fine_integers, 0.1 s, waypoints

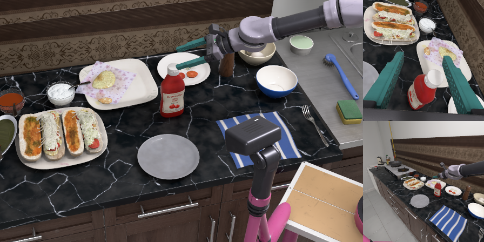R 372 645 281, -31 82 -48, 86 46 23, 60. Camera -982 -34 1425, 66 32 -68, 47 -88 4
37201,64461,28127,-10013,-19560,-8734,6000

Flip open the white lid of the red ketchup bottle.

41919,66988,23363,-8668,-20239,-7008,6000
